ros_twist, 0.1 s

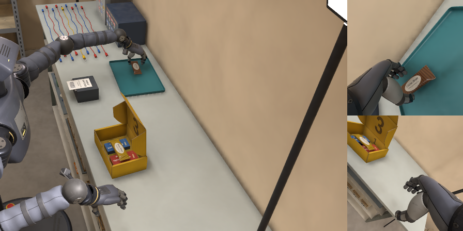R 456 -402 163, 7 5 -100, 84 54 9, 64, tips 15 7 124, 21 86 125, 4 86 125, -12 87 122, -27 85 110. L 619 693 46, -3 22 -97, -99 -12 0, 56, tips 15 -11 125, 21 -82 126, 4 -83 125, -12 -83 122, -28 -85 109. Base. Camera 460 -1221 1260, 17 75 -64, 99 -13 10

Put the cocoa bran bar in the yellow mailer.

right_twist: {linear: {x: 0.000, y: 0.000, z: 0.000}, angular: {x: 0.00, y: 0.00, z: 0.00}}
right_gripper: {position: 0.064}
right_thumb: {thumb_x: 0.000, thumb_y: 0.000, thumb_z: 0.000}
right_index: {index_x: 0.000, index_y: 0.000, index_z: 0.000}
right_middle: {middle_x: 0.000, middle_y: 0.000, middle_z: 0.000}
right_ring: {ring_x: 0.000, ring_y: 0.000, ring_z: 0.000}
right_little: {little_x: 0.000, little_y: 0.000, little_z: 0.000}
left_twist: {linear: {x: 0.001, y: 0.002, z: -0.067}, angular: {x: 0.00, y: 0.00, z: 0.00}}
left_gripper: {position: 0.056}
left_thumb: {thumb_x: 0.000, thumb_y: 0.000, thumb_z: 0.000}
left_index: {index_x: 0.000, index_y: 0.000, index_z: 0.000}
left_middle: {middle_x: 0.000, middle_y: 0.000, middle_z: 0.000}
left_ring: {ring_x: 0.000, ring_y: 0.000, ring_z: 0.000}
left_little: {little_x: 0.000, little_y: 0.000, little_z: 0.000}
cmd_vel: {linear: {x: 0.000, y: 0.000}, angular: {z: 0.00}}
